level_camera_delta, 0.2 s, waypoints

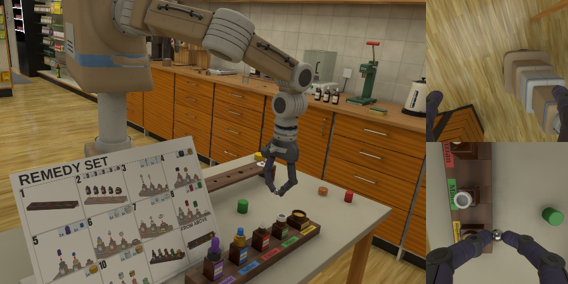R 201 417 844, 0 100 1, -65 -1 76, 11, tips 0 -14 146, 0 14 146. L -186 129 1643, 0 100 0, 47 0 -88, 126, tips 0 75 146, 0 -74 147. Base. Camera 547, 2 33 94, 100 -6 0

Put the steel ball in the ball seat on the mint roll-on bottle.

R505504459499503499489t500507497i500489496 L500500500 B500500500
